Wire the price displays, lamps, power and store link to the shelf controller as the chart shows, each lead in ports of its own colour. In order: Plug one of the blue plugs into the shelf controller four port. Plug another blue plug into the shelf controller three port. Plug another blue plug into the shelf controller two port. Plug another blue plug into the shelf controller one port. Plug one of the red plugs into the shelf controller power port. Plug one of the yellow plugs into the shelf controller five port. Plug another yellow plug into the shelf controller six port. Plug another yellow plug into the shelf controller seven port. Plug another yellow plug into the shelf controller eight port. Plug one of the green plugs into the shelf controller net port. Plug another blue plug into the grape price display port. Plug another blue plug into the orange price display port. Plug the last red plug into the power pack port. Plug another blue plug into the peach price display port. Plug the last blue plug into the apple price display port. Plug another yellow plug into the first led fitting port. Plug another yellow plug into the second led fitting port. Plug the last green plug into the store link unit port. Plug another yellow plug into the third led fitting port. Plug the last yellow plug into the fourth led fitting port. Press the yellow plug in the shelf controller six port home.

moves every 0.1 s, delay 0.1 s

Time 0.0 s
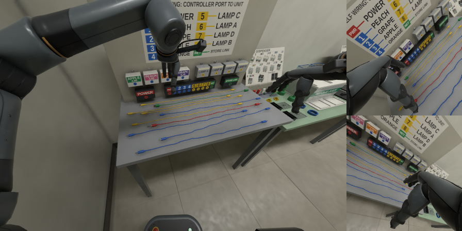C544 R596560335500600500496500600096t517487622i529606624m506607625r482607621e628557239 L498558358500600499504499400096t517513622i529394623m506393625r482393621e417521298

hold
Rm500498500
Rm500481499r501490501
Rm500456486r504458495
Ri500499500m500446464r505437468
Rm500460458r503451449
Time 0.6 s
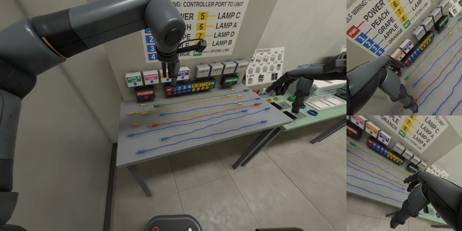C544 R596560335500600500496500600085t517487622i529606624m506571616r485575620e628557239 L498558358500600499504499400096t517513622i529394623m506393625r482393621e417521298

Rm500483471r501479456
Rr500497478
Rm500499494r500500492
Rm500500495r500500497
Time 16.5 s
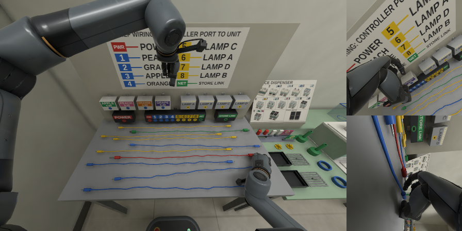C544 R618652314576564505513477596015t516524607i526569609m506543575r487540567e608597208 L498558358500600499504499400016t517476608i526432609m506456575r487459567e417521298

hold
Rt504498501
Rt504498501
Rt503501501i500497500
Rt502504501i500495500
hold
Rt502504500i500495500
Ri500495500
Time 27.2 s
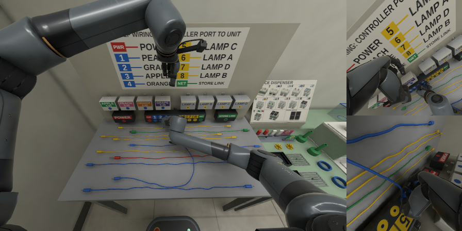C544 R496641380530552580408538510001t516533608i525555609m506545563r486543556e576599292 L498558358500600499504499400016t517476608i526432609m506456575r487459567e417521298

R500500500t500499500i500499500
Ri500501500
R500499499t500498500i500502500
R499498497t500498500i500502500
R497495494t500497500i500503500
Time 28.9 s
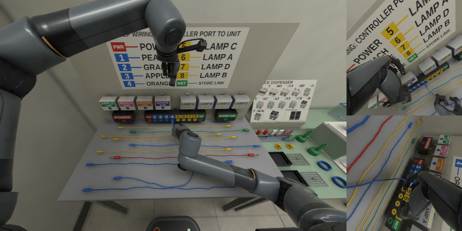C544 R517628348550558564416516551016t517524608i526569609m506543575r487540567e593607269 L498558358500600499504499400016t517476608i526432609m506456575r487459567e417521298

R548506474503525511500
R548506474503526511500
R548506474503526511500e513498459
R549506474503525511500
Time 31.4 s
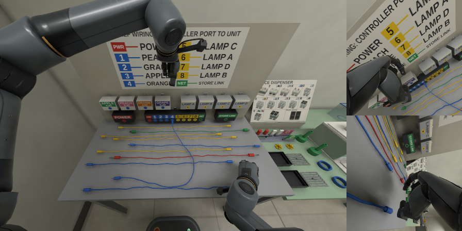C544 R588644296568573501522479595016t517524608i526569609m506543575r487540567e605597203 L498558358500600499504499400016t517476608i526432609m506456575r487459567e417521298

R499520482499501490500
R500517492499500495500
R500512497
R500507499
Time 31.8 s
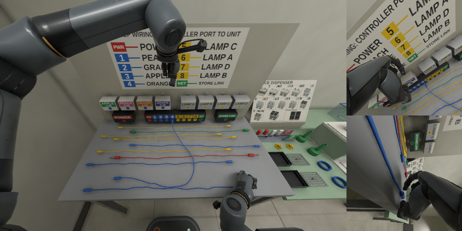C544 R588652289577564500519476595016t517524608i526569609m506543575r487540567e603597201 L498558358500600499504499400016t517476608i526432609m506456575r487459567e417521298

hold
R501503500
Rt503499501
hold
Rt504499502
Rt504498502
hold
Rt505498502
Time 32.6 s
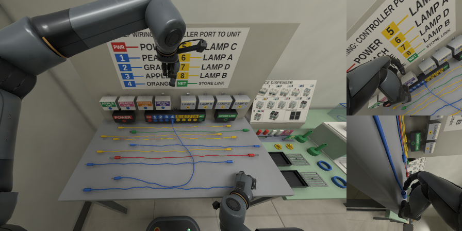C544 R588652289577564500519477595015t515525607i526569609m506543575r487540567e603598202 L498558358500600499504499400016t517476608i526432609m506456575r487459567e417521298

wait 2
Rt503504501i500495500
Rt502504500
Ri500495500
Rt502503500i500495500
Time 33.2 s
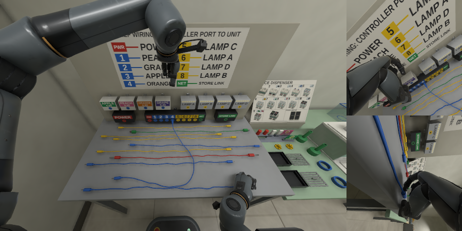C544 R588652289577564500519477595010t516527607i526565609m506543575r487540567e603598202 L498558358500600499504499400016t517476608i526432609m506456575r487459567e417521298

Ri500495500
Rt502502500i500495500
Rt501502500i499495500
Rt501503500i500495500
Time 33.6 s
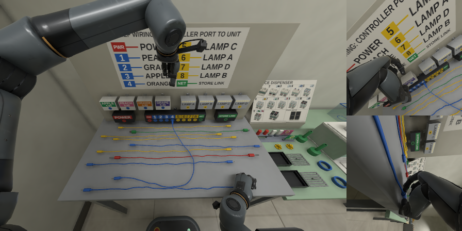C544 R588652289577564500519476595005t516530607i525560609m506543575r487540567e602598202 L498558358500600499504499400016t517476608i526432609m506456575r487459567e417521298

Ri500495500
Rt500504500i499495500
Rt500499500i500499499
Rt501507497i499493496m500500499r500500499
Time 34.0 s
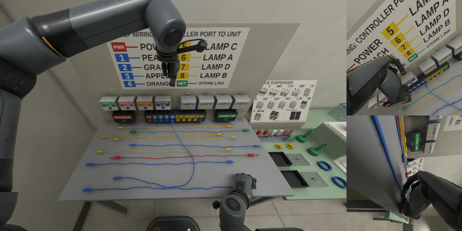C544 R588652289577564501519476595001t517532608i525557610m506543575r487540567e603598202 L498558358500600499504499400016t517476608i526432609m506456575r487459567e417521298

Rt503514492i499486490m500500497r500500497
Rt504519490i499481488
R500501499m500500497r500500497
R500498499t504519490i499480487m500500497r500500497
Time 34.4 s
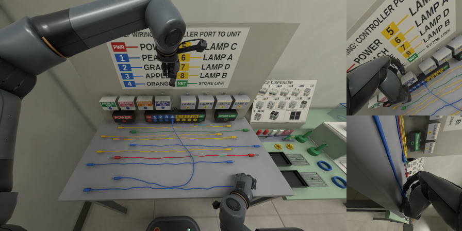C544 R588652289577564501519476595000t517534607i525557609m506543572r487540564e602598202 L498558358500600499504499400016t517476608i526432609m506456575r487459567e417521298

R501494499m500500497r500500497
R501490500t504518491i499482487m500500497r500500497
R500491500t504513493i499486490m500500497r500500497
Rt504509496i499490493m500500497
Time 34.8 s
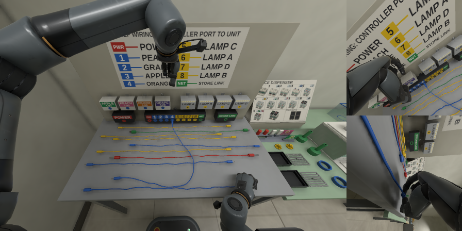C544 R588649289577564500519477595000t515534607i525557610m506543568r487540560e603597201 L498558358500600499504499400016t517476608i526432609m506456575r487459567e417521298

Rt504508497i499490494m500500497r500501498
Rm500500497r500501498
Rm500501498
hold
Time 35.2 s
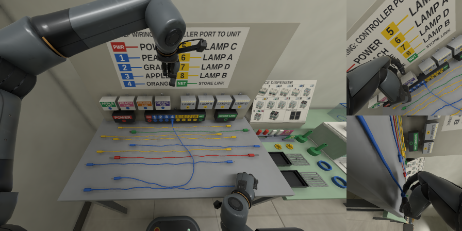C544 R588649289577564500519477595000t516534607i525556610m506544565r487541557e603597201 L498558358500600499504499400016t517476608i526432609m506456575r487459567e417521298

Rm500501499r500502499
hold
hold
R500496506
R500492514
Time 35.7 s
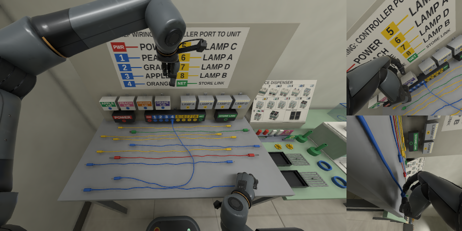C544 R588649289577564500519477595001t517533607i525556609m506545563r486543556e603597201 L498558358500600499504499400016t517476608i526432609m506456575r487459567e417521298

R499488524
R498484532
R495479536499498499500e499517528
R490476535498494498500e501514530
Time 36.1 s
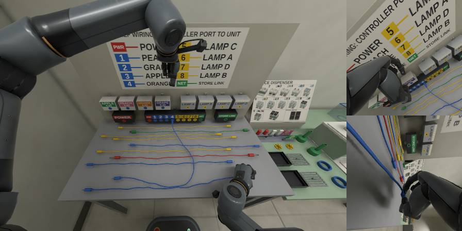C544 R588644299577564500520477595001t517533607i525556609m506545563r486543556e601602207 L498558358500600499504499400016t517476608i526432609m506456575r487459567e417521298

R485474532497491497500e502511529
R479472530497488497500t502510496i499489493
R472469528495483496500t502509496i499490493
R467467526494480494500t502511495i499488492
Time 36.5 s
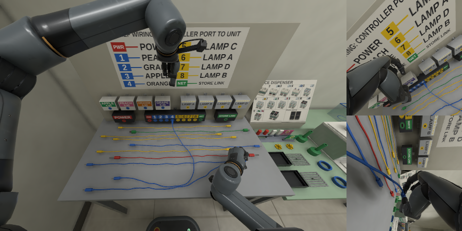C544 R581632314579561507506480598001t517533607i525556609m506545563r486543556e601608220 L498558358500600499504499400016t517476608i526432609m506456575r487459567e417521298

R464468525494478493500t503513494i499487491
R462470524493477493500t504515492i499485489
R461474523493477493500t504517492i499483488e499502538
R459479522493478494500t505519490i499481486e496502539
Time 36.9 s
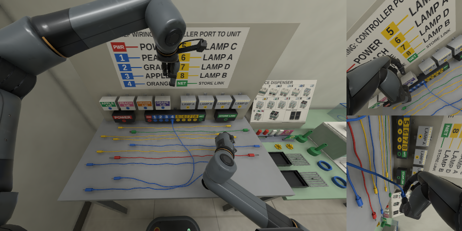C544 R565618326579554527473492596000t516534607i525556609m506545563r486543556e601610235 L498558358500600499504499400016t517476608i526432609m506456575r487459567e417521298

R458486521493478494500t505520489i499481485
R457492521493478494500
R457499521493479494500
R456504521493480494500
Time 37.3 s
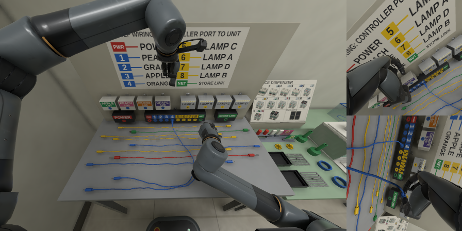C544 R548611334574550545446504584000t516534607i525556609m506545563r486543556e597611252 L498558358500600499504499400016t517476608i526432609m506456575r487459567e417521298

R454510521493480495500
R454516520494480495500
R453521519494481495500
R452525519494481495500
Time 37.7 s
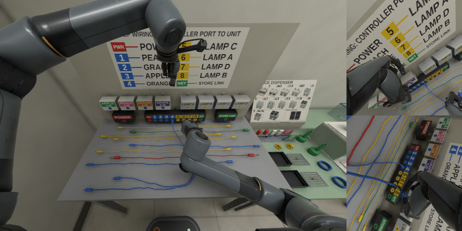C544 R525615345561549563422520559000t516534607i525556609m506545563r486543556e590611266 L498558358500600499504499400016t517476608i526432609m506456575r487459567e417521298

R452527519494481496500
R453528520493481496500
R457527520494483496500
R462525521495485496500
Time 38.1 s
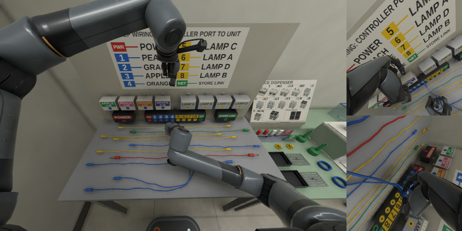C544 R503626354545551573411532533000t515534607i525556609m506545563r486543556e580610277 L498558358500600499504499400016t517476608i526432609m506456575r487459567e417521298

R470523522496488497500
R479520524497491499500
R488518524498495500500
R496515524
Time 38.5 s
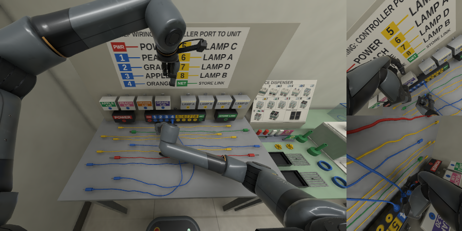C544 R489636364535552578409539515000t515534607i525556609m506545563r486543556e572607285 L498558358500600499504499400016t517476608i526432609m506456575r487459567e417521298

R500511519499499501500
R501507512
R500504505t506518491i499482486
Rt505513494i499485490
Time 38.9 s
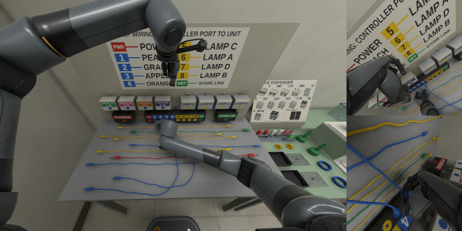C544 R488640372533553578409539512000t515534607i525556609m506545563r486543556e568605288 L498558358500600499504499400016t517476608i526432609m506456575r487459567e417521298

Rt505509496i499489493m500501499r500500499
R501500500t504508496i499490493
Rr500500501
Rm500499501r500500501
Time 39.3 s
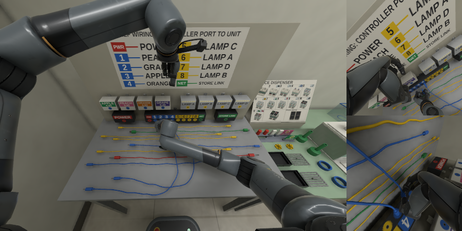C544 R487641372533554578408538512001t517533607i525556609m506545562r486543555e568605288 L498558358500600499504499400016t517476608i526432609m506456575r487459567e417521298

hold
hold
hold
hold
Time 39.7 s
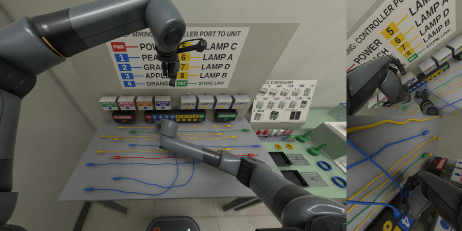C544 R488641372533554578408538512001t518533607i525556609m506545563r486543556e568605288 L498558358500600499504499400016t517476608i526432609m506456575r487459567e417521298

R499500504498501500500
R498499507495502500500
R499499508
R500499506
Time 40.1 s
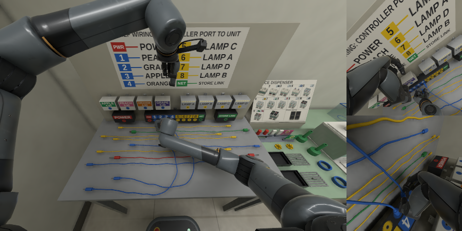C544 R487641374534556575409539512001t518533607i525556609m506545563r486543556e566604290 L498558358500600499504499400016t517476608i526432609m506456575r487459567e417521298

R500499505
R499499505
R500500504
R500500504
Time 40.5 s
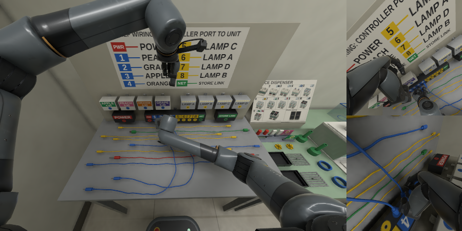C544 R487641377534557575409539512001t518533607i525556609m506545563r486543556e565603291 L498558358500600499504499400016t517476608i526432609m506456575r487459567e417521298

hold
Rt501510496i499490494
Rt502513494i499488492
Rt502515494i499486491
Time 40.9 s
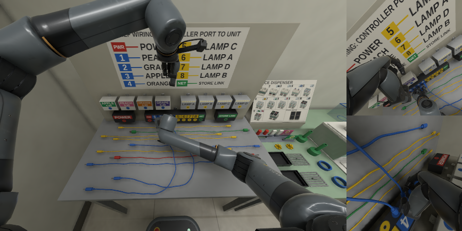C544 R487641377534557575409539512001t518533607i525556609m506545563r486543556e565603292 L498558358500600499504499400016t517476608i526432609m506456575r487459567e417521298

Rt503517492i499484489
Rt503519491i499483488
Rt503520489i498481486
hold
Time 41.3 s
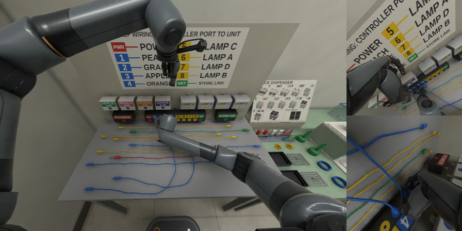C544 R487641377534557575409539512001t518533607i525556609m506545563r486543556e565603292 L498558358500600499504499400016t517476608i526432609m506456575r487459567e417521298

R501500502
R501500503502499500500
R501500505504497500500
R501500507505497500500
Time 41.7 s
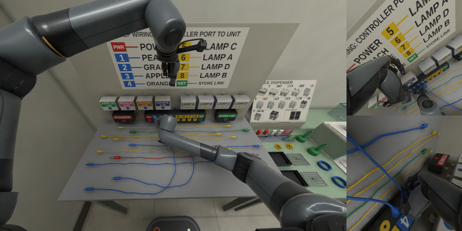C544 R487641378533556576409539512001t517533607i525556609m506545563r486543556e565603291 L498558358500600499504499400016t517476608i526432609m506456575r487459567e417521298

R502500508504498500500
R502499509
R502499511
hold
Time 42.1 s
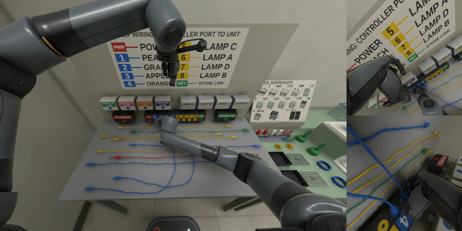C544 R487641380531552579408538511001t516533607i525556609m506545563r486543556e566603292 L498558358500600499504499400016t517476608i526432609m506456575r487459567e417521299

R503500508
hold
hold
hold
R504500507
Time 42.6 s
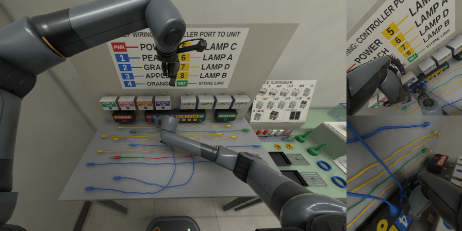C544 R487640380531552579408538511001t517533607i525556608m506545563r486543556e566603292 L498558358500600499504499400016t517476608i526432609m506456575r487459567e417521299

R505500508
R505500509
R505500510
hold
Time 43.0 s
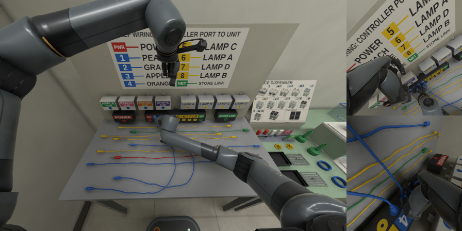C544 R487640381531552579408538510001t516533607i525556608m506545563r486543556e566603292 L498558358500600499504499400016t517476608i526432609m506456575r487459567e417521299

hold
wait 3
R502500503
R500500500
R500500498500500500500
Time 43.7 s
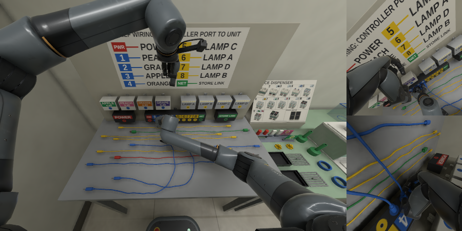C544 R487640381531552580408538511001t516533608i525556608m506545563r486543556e566602292 L498558358500600499504499400016t517476608i526432609m506456575r487459567e417521298

R500500497
Rt505519490i499483489
Rt505520488i499482487 L499499498
hold
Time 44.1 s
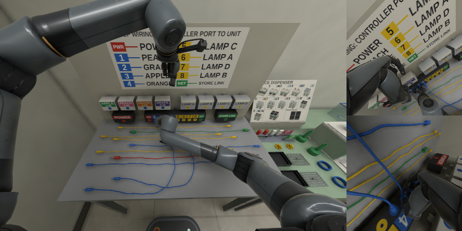C544 R487640380531552580408538511000t516533608i525556609m506545563r486543556e566603291 L498558358500600499504499400016t517476608i526432609m506456575r487459567e417521298

R500500498t505520488
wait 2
R500500499t502511495i499490494
Rt500500499i500499500
R500500500t500499500i500501500
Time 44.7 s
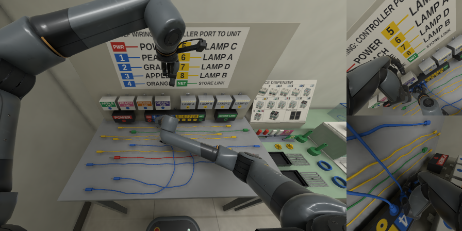C544 R487640380531552580408538511000t516534608i525556609m506545563r486543556e566603291 L498558358500600499504499400016t517476608i526432609m506456575r487459567e417521298

R500500500t500498500i500502500 L501500500
R499498497t500498500i500503500
R497495494t500497500i500503500
R495490490t501492501i501509500m500499504r500498504
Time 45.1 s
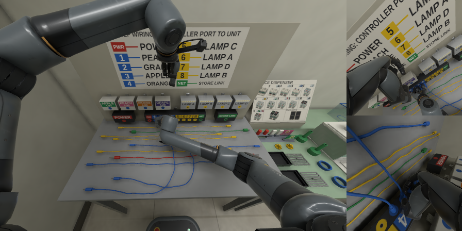C544 R486640380531552579408538511003t516532608i525558609m506545563r486543556e566603291 L498558358500600499504499400016t517476608i526432609m506456575r487459567e417521298

R493485486t501492501i501510500m500500506r500497506
R492479479t501495500m500501507r500498507
R494474472m500500506r500500506
R505475469501504501500m500500505r500500504e512503494
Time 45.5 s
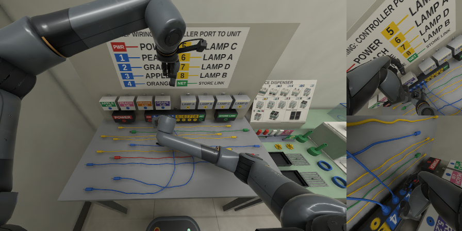C544 R483632371530552580408538510016t517524608i526569609m506545570r487540563e566603291 L498558358500600499504499400016t517476608i526432609m506456575r487459567e417521298

R519479471501508503500m500499504
R537488478501513506500r500500501
R551497487502519509500r500500501
R558502491503521510500
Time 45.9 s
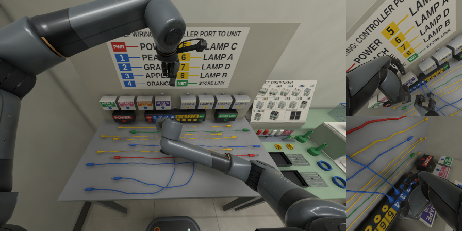C544 R495625361538553575408531525016t517523608i526569609m506544575r487540566e575606285 L498558358500600499504499400016t517476608i526432609m506456575r487459567e417521298

R559502492503521509500
R559502492502521509500
R559502492502522509500
R559502492503522509500
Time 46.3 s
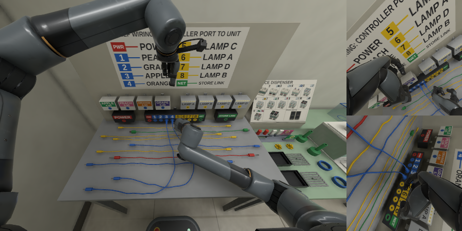C544 R521626357552558563417516553016t517523608i526569609m506544575r487540567e587610270 L498558358500600499504499400016t517476608i526432609m506456575r487459567e417521298

R559501492503521509500
R560501492503521509500
R560502493503521509500
R559502493503521509500e513496470
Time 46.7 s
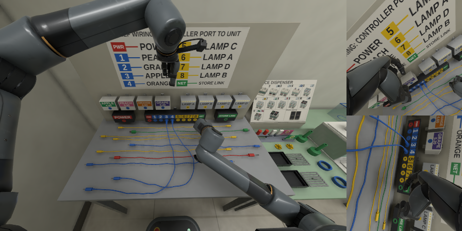C544 R545626354559564549434504575016t517523608i526569609m506544575r487540567e596611255 L498558358500600499504499400016t517476608i526432609m506456575r487459567e417521298

R559501492503522509500e511496473
R560501492502522509500
R560502492502521509500
R560501492503521509500
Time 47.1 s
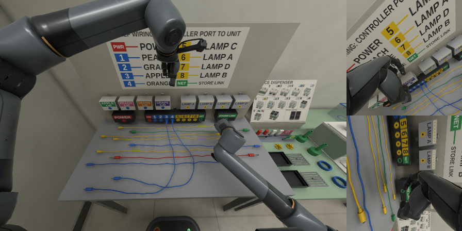C544 R574627350562572530465492593016t517523608i526569609m506544575r487540567e601610242 L498558358500600499504499400016t517476608i526432609m506456575r487459567e417521298

R560501492503521509500
R560502492502521509500
R559502493502521510500
R559501493503520509500e500499494
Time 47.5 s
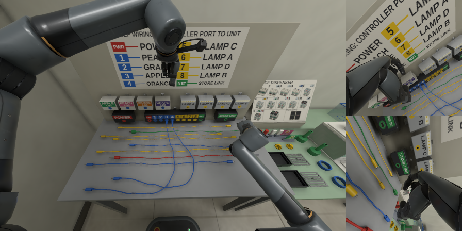C544 R601628346558581513498485599016t517523608i526569609m506544575r487540567e602609233 L498558358500600499504499400016t517476608i526432609m506456575r487459567e417521298

R556501492503519508500e501498497
R544501494502515507500
R528501496501510504500
R513500498500505501500
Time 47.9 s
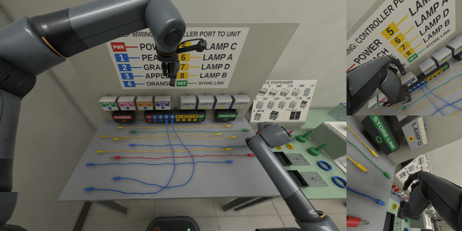C544 R621629343550587503523484596016t517523608i526569609m506544575r487540567e602609232 L498558358500600499504499400016t517476608i526432609m506456575r487459567e417521298

hold
R500499500500500500500
hold
hold
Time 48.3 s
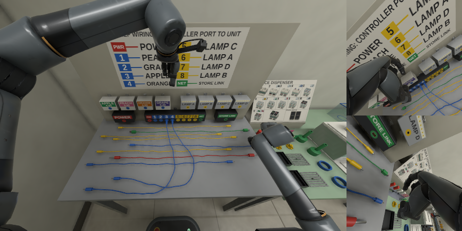C544 R625629343549587501527484595016t517523608i526569609m506544575r487540567e602609232 L498558358500600499504499400016t517476608i526432609m506456575r487459567e417521298

hold
hold
R499507500500500496500
R498515500500500492500
R497526499499501486500
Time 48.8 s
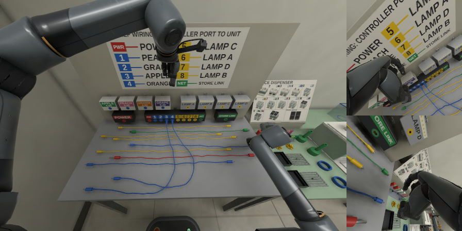C544 R624631343552585501527483595016t517523608i526569609m506544575r487540567e601610232 L498558358500600499504499400016t517476608i526432609m506456575r487459567e417521298

R497535499498501481500
R496537499499501481500
R497533499499500485500e494504502
R498527500499500491500e497502503
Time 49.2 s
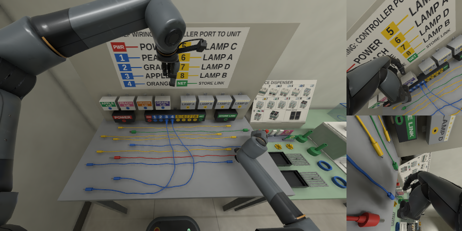C544 R624645342572569499523478595016t517523608i526569609m506544575r487540567e598613231 L498558358500600499504499400016t517476608i526432609m506456575r487459567e417521298

R500520500500500495500
R500513499
R499507499
R500503499
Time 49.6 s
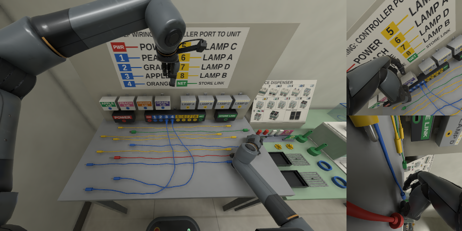C544 R624652342577564499521476595016t517523608i526569609m506544575r487540567e596614232 L498558358500600499504499400016t517476608i526432609m506456575r487459567e417521298

Rt502500500
R501502500
hold
Rt503500500
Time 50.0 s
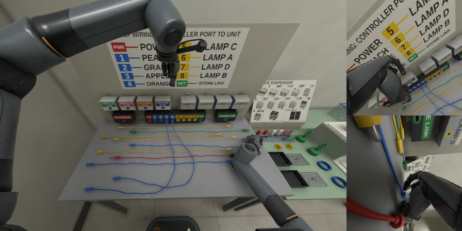C544 R624652342577564499521477595015t516524607i526569609m506544575r487540567e596614233 L498558358500600499504499400016t517476608i526432609m506456575r487459567e417521298

hold
Rt504499500
hold
Rt504499501
